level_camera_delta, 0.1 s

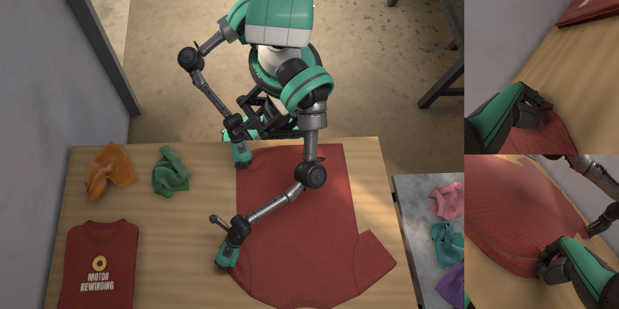R 58 1359 560, -1 100 -1, 39 0 -92, 0, tips 16 45 122, 21 59 126, 5 58 125, -12 53 122, -28 54 109. L -35 1355 150, -3 100 0, 46 1 89, 0, tips 17 -46 121, 22 -60 126, 4 -57 125, -12 -53 122, -28 -55 109. Base. Camera 2176, 0 92 40, 100 0 0

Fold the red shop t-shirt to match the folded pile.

R506489501500500500500t502522488i500481493m500492496r500499500l500501500 L516471500500500507500t502478488i498519493m501507496r500501500l500501500 B500500500
